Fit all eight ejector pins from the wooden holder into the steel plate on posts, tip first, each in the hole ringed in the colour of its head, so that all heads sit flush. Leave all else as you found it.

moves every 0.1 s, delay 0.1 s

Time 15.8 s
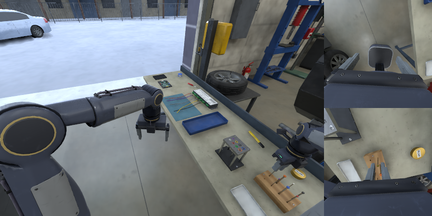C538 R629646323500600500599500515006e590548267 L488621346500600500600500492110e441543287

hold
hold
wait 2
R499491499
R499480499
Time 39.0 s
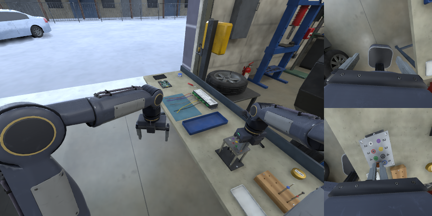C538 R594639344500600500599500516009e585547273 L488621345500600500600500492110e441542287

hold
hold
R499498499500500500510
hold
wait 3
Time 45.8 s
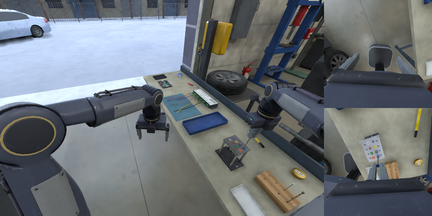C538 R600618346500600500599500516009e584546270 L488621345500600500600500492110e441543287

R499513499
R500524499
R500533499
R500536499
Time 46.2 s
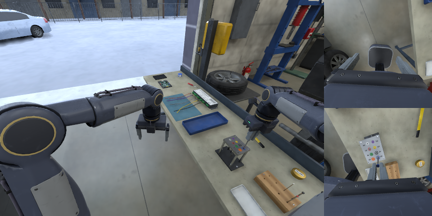C538 R600626346500600500599500516009e585547272 L488621345500600500600500492110e441543287

R499532499
R499524499
R499514499
R499506499
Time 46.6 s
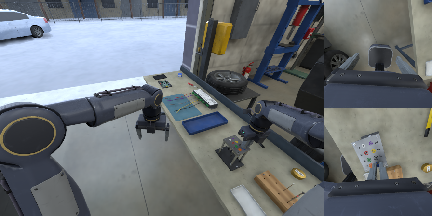C538 R599639346500600500599501516009e586549275 L488621345500600500600500492110e441542287

hold
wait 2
R500499499500500500510
hold
hold
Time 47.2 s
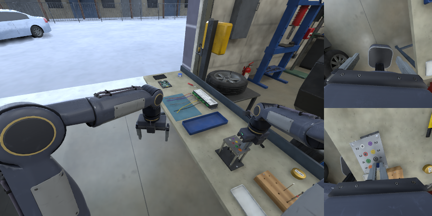C538 R600640346500600500599500516009e586549275 L488621345500600500600500492110e441543287

hold
R499499499
hold
hold
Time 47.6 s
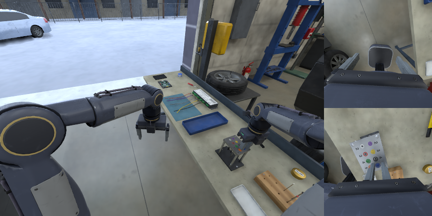C538 R600640346500600500599500515019e586549275 L488621345500600500600500492110e441543287

hold
R501491497500500500496
R506484493
R517486481
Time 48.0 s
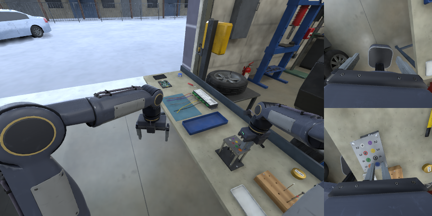C538 R601636345500600500599500516014e586548273 L488621345500600500600500492110e441542286

R528493467
R533499461
R535502460
R535502461
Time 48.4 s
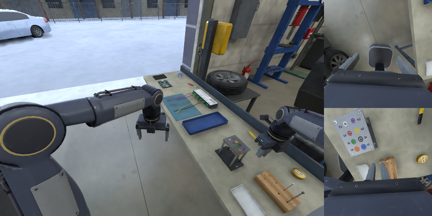C538 R615635329499600500599501516015e587546263 L488621345500600500600500492110e441543287

R536502460
R535504460
R533507461
R525514470
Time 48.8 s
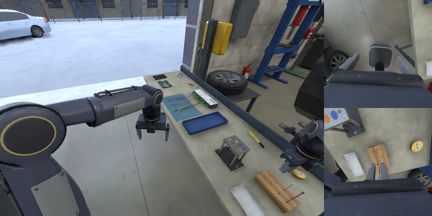C538 R630638312499600500599501515015e588545257 L488621346500600500600500492110e441543287

R516520481
R508519491
R502514497
R499506499
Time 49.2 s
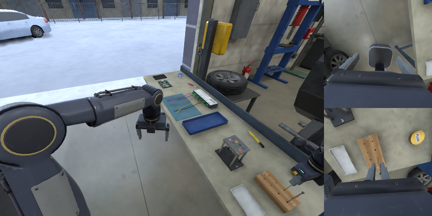C538 R635646308499600500599501516015e590546258 L488621346500600500600500492110e441543287

hold
hold
hold
R499499499501500500485
hold
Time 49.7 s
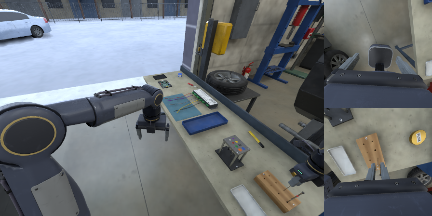C538 R635646308499600500599501516015e590546258 L488621346500600500600500492110e441543287

hold
hold
hold
hold
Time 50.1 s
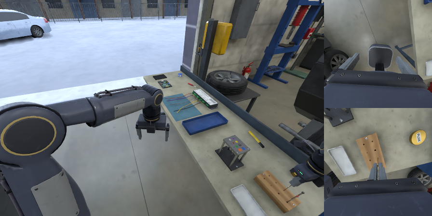C538 R635646308499600500599501515003e590546258 L488621346500600500600500492110e441543287

hold
hold
R499489500
R499477500
R498462500
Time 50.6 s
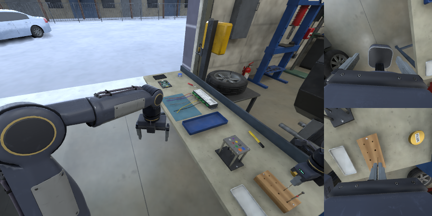C538 R635642308500600500599500516003e589545256 L488621346500600500600500492110e441543287

R495452503
R486454514
R476462525
R469471533
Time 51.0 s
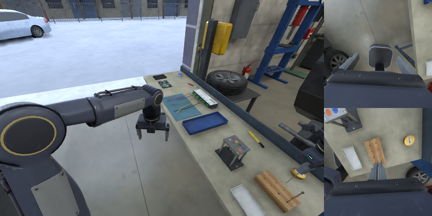C538 R629623314500600501599500516003e585543253 L488621346500600500600500492110e441543287

R466477537
R464480539500500500500
R464481539
R463485539
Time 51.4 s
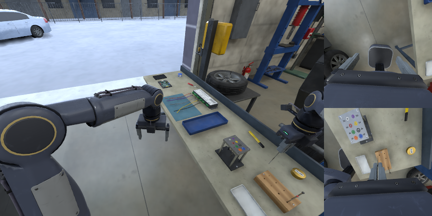C538 R614614331500600500599500515003e585544259 L488621346500600500600500492110e441543287

R462490540
R461497541
R464503539
R468505535
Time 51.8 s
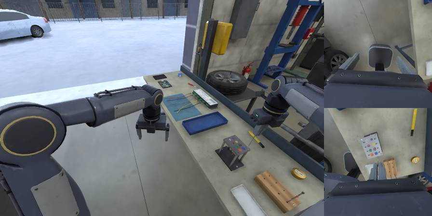C538 R598612349500600500599500515003e584547272 L488621346500600500600500492110e441543287

R472504529
R479503521
R487502513
R494500505
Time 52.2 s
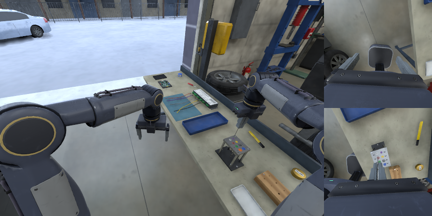C538 R589614359500600500599500515003e582550280 L488621345500600500600500492110e441542286

hold
hold
hold
hold
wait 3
